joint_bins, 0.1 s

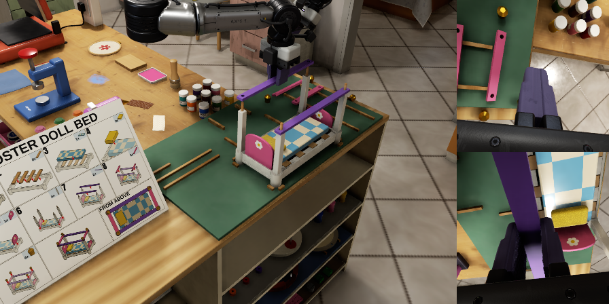R joints 88 32 -91 99 88 -88 -31, 528 -117 231, 0 0 -100, 99 14 0, 19. L joints 85 64 -105 142 89 -45 -6, 299 143 201, -9 -60 -79, -97 -12 21, 0. Torso joints 411. Base. Camera 1293 -849 817, -63 46 -63, 59 81 1

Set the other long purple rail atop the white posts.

128 128 126 128 127 130 128 0 128 128 128 128 128 128 128 0 128 128 128 128
